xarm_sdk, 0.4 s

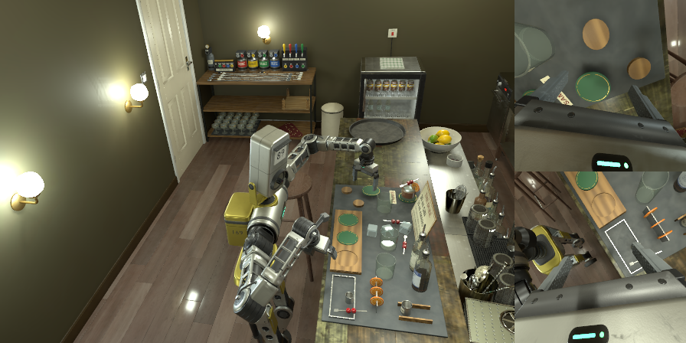R 276 -233 223, 18 47 -87, 93 -36 0, 110. L 449 401 89, -1 0 -100, -77 64 0, 110. Base. Camera 361 -1300 1249, -22 82 -54, 98 20 -8
right.set_servo_cartesian([276.2, -232.5, 223.0, -180.0, -30.0, 69.0])
right.set_gripper_position(850)
left.set_servo_cartesian([449.1, 401.1, 88.8, 179.9, -0.5, -129.5])
left.set_gripper_position(850)
base.move(0.0, 0.0, 0.0)

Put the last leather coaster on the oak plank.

right.set_servo_cartesian([276.0, -232.5, 223.0, -180.0, -30.0, 69.0])
left.set_servo_cartesian([484.4, 430.3, 91.4, 179.9, 0.0, -135.5])
